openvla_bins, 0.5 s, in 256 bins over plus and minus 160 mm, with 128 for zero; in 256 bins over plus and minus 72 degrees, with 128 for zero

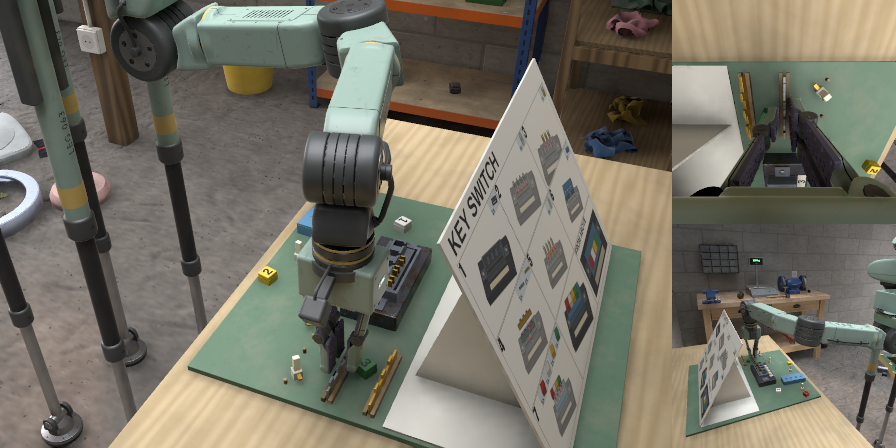R 8 147 815, 0 81 59, -92 -23 32, 13. Base. Camera 642, -1 -81 -59

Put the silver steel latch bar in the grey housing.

127 128 128 128 128 128 0 128 128 128
